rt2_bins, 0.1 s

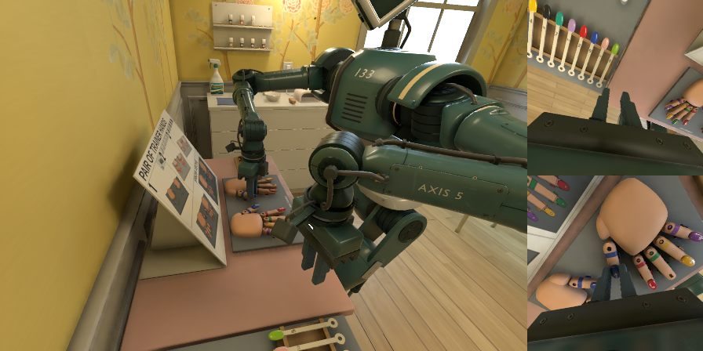R 366 -28 42, -1 -1 -100, -55 -84 1, 16. L 335 365 144, 0 -1 -100, 22 -97 1, 21. Base. Camera 495 621 488, -21 -84 -50, -97 22 4

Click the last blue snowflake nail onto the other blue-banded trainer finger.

0 128 128 126 128 128 128 254 128 128 128 128 128 128 207 128 128 128
